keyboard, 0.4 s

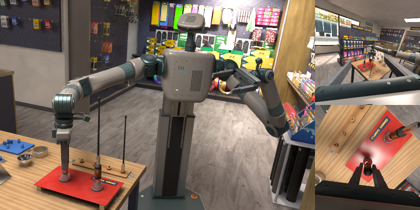R -327 592 973, 0 100 0, 23 0 -97, 35. L 324 252 1198, -88 12 -46, -47 -30 83, 128. Base. Camera 695, 3 30 95, 100 -8 0

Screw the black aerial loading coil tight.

R> q46
